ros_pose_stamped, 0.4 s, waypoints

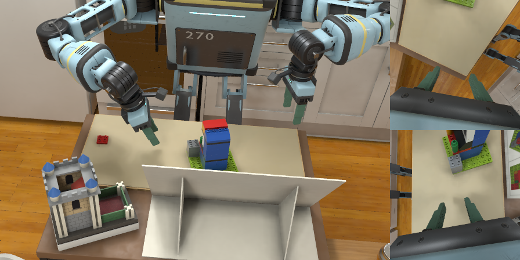R 518 -156 78, -7 40 -91, 98 19 1, 45. L 444 230 140, 1 1 -100, -97 -25 -1, 70. Base. Camera 1503 -28 956, -76 -1 -65, -6 100 5
right_pose: {position: {x: 0.5177, y: -0.1555, z: 0.0778}, orientation: {x: -0.621, y: -0.755, z: -0.136, w: 0.159}}
right_gripper: {position: 0.0454}
left_pose: {position: {x: 0.4443, y: 0.2295, z: 0.1400}, orientation: {x: -0.791, y: 0.612, z: 0.000, w: 0.007}}
left_gripper: {position: 0.0696}
base: {forward: 0.0000, left: 0.0000, turn_left: 0.000}

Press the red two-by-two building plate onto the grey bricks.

right_pose: {position: {x: 0.4885, y: -0.3108, z: 0.0485}, orientation: {x: -0.654, y: -0.727, z: -0.143, w: 0.155}}
left_pose: {position: {x: 0.4442, y: 0.2299, z: 0.1395}, orientation: {x: -0.791, y: 0.612, z: 0.001, w: 0.007}}
base: {forward: 0.0000, left: 0.0001, turn_left: 0.000}
